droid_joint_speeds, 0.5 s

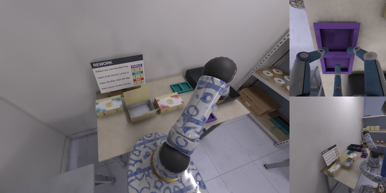R joints 48 43 -19 104 23 37 -51, 277 -410 48, 0 1 -100, 87 -50 0, 56, tips 0 -36 147, 31 17 146, -31 18 147. Torso joints 556. Base. Camera 13 129 774, 60 -18 -78, -29 -96 0

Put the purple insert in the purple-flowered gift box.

[0.05, 0.10, 0.06, 0.00, 0.04, -0.11, -0.04, 0.61, 0.000, 0.000, 0.000, 0.000, 0.000, 0.000, 0.000, 0.000, 0.000, 0.000, 0.000, 0.000, 0.000]
